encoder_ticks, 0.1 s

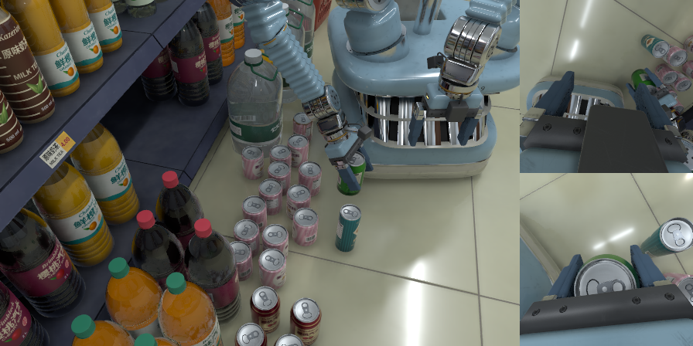R joints 50 51 16 135 -29 -15 -73, 370 -210 158, 31 48 -82, 84 -54 0, 70. L joints -50 49 -18 100 -4 45 40, 443 -84 350, 0 0 -100, 0 -100 0, 94. Torso joints 78. Camera 1128 -431 950, -70 -3 -71, -2 100 -3
2619,2633,2228,3590,1719,1879,1215,70,1478,2608,1846,3183,2006,2557,2500,94,78

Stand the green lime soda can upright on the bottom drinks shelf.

2636,2560,2244,3651,1778,1822,1271,64,1478,2608,1846,3184,2006,2556,2500,94,78
